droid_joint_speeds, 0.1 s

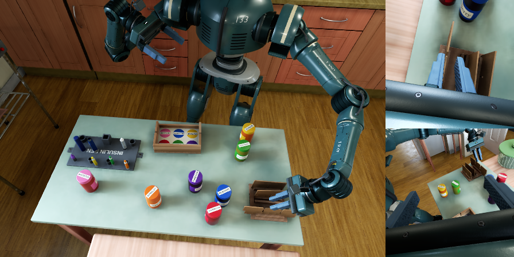R joints 49 39 -11 125 -69 83 -17, 349 -95 433, 3 92 -40, 100 -1 4, 110. L joints 61 58 -65 63 -69 71 -75, 552 374 116, 20 -54 -82, -94 -35 0, 18. Torso joints 435. Base. Camera 934 245 909, -55 -24 -80, -42 91 1

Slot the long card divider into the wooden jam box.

[0.00, 0.00, 0.00, 0.00, 0.00, 0.00, 0.00, 0.00, -0.14, -0.13, 0.01, -0.28, 0.04, -0.07, -0.26, 0.87, 0.000, 0.000, 0.000, 0.00]
